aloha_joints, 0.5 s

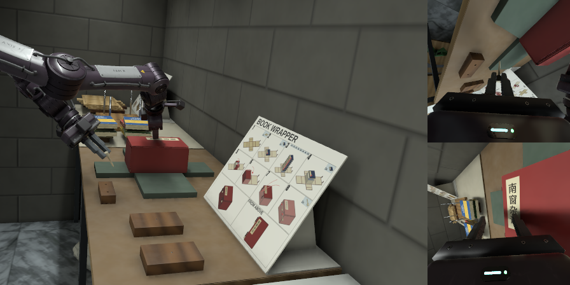R joints 69 1 -58 40 -59 -3 -64, 670 120 149, 21 69 -69, -1 -71 -71, 60. L joints 41 32 -80 115 0 -63 27, 482 -52 105, 71 -33 -62, 68 55 48, 10. Torso joints 740. Base. Camera 365 -1248 457, 35 90 -24, 93 -34 11
[0.716, 0.560, -1.397, 2.010, -0.005, -1.101, 0.476, 0.09, 1.210, 0.022, -1.009, 0.693, -1.026, -0.051, -1.111, 0.54, 0.740, 0.000, 0.000, 0.000]

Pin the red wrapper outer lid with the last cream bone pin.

[0.933, 0.805, -1.848, 2.086, 0.573, -0.821, -0.002, 0.00, 1.209, 0.020, -1.010, 0.688, -1.026, -0.050, -1.113, 0.55, 0.740, 0.000, 0.000, 0.000]
